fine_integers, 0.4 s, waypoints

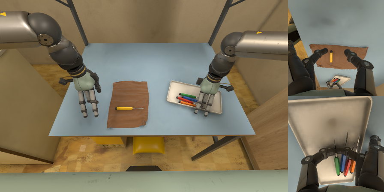R 498 -300 9, -6 2 -100, -96 28 6, 0, tips 0 -9 129, 23 90 139, 0 5 130, -23 88 139. L 465 207 93, 0 -14 -99, 100 0 0, 43, tips 0 32 145, 23 -103 129, 0 -29 147, -23 -103 129. Base. Camera 127 -1 573, 57 -1 -82, -1 -100 0
49753,-30042,853,18599,-24840,-764,0,0,-927,12892,2303,9010,13917,0,536,13049,-2303,8828,13939,46528,20656,9298,21529,21434,-1567,4349,0,3174,14499,2303,-10272,12886,0,-2945,14662,-2303,-10269,12901,0,0,0

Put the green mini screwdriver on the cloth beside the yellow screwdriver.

49630,-29141,3287,18866,-24612,-780,0,0,-607,12720,2303,8910,14017,0,18,12797,-2303,8212,14335,46511,20656,9309,21525,21428,-1572,4393,0,3141,14539,2303,-10196,12958,0,-2966,14692,-2303,-10295,12947,0,-6,-2
